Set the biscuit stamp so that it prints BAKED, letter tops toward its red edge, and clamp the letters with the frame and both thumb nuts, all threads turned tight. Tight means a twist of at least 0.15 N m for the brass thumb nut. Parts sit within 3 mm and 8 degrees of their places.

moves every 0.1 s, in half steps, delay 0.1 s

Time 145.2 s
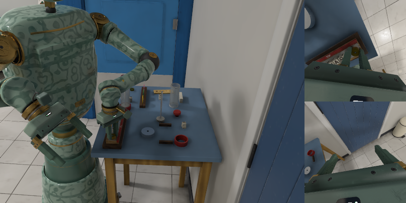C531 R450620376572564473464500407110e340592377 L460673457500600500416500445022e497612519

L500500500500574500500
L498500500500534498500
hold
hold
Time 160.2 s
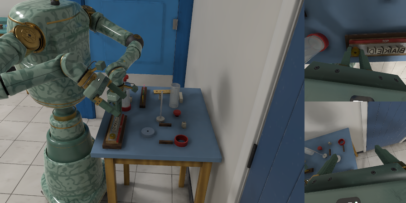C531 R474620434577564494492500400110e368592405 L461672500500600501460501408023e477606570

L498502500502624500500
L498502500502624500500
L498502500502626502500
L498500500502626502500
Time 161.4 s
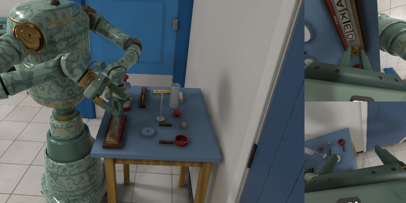C531 R474620434577564494492500400110e368592405 L461672500501600501413500549035e475612571

L500500500
L500500500500492500500
L500500500498452500500
L500498500498410500500
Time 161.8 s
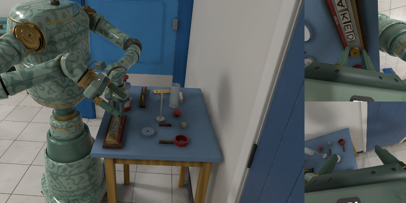C531 R474620434577564494492500400110e368592405 L461672500500600501410500544034e475612570

L500498500498386500500
L500498500498380500500e502492498
L498500502500382500500
L498500502500382500500
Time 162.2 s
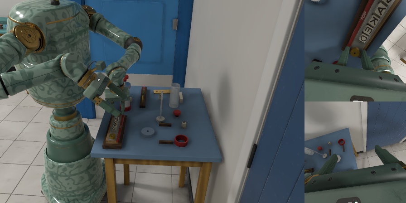C531 R474620434577564494492500400110e368592405 L461672500500600500410500457034e476609570

L500500500498384498500
L500498500498382498500
L498498500498382500500
L500498500498380500500
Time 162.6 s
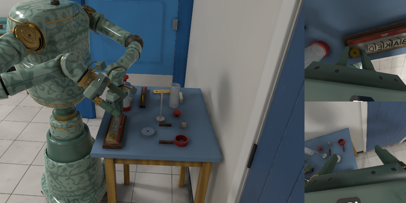C531 R474620434577564494492500400110e368592405 L461672500501600500462500408034e477607570

L500500502500382500500
L500500502500382500500
L500500500498382500500
L500498500498382500500
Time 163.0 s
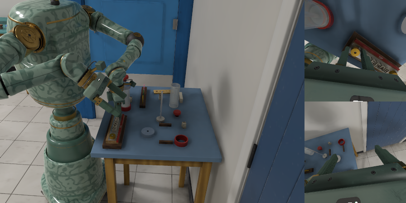C531 R474620434577564494492500400110e368592405 L461672500500600500554500416034e478602569

L500498502500382500500
L498500502500382500500
L500500500500382498500
L500498500498382498500
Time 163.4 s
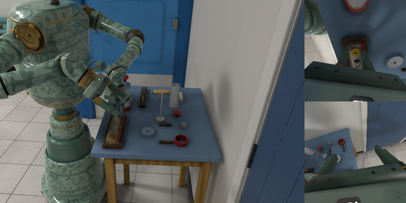C531 R474620434577564494492500400110e368592405 L461672500500600501597500474034e479599568

L500498500498382500500
L498500502498380500500
L500500502498382500500
L498498500498382500500
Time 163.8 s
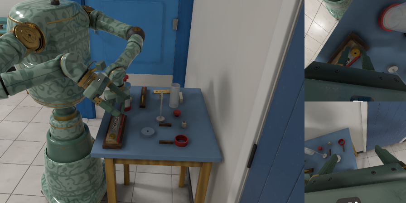C531 R474620434577564494492500400110e368592405 L461672500501600500584499555034e479595566

L500498500498382500500
L500500500500382500500
L500500502500382500500
L498498502498388500500
